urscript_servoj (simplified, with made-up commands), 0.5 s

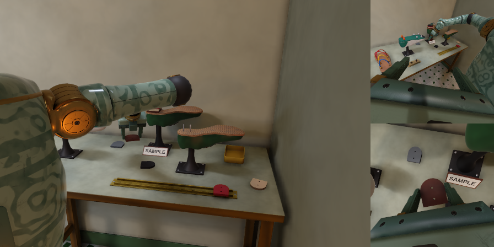R joints 23 92 -31 100 -122 57 21, 470 -570 111, 43 -14 -89, -33 -94 -1, 59. L joints 57 55 -30 128 -83 67 -51, 405 95 346, 6 -94 -33, -100 -4 -7, 110. Torso joints 284. Base. Camera -555 -99 576, 75 -56 -34, -59 -81 2
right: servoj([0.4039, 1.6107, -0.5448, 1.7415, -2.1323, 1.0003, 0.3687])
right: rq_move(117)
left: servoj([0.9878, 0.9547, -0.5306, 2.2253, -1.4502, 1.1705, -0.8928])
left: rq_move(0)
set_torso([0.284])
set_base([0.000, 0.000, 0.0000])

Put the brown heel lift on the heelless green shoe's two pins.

right: servoj([0.5315, 1.7941, -0.6432, 1.5251, -1.5063, 1.0524, -0.5574])
right: rq_move(140)
left: servoj([0.9889, 0.9551, -0.5302, 2.2251, -1.4498, 1.1714, -0.8924])
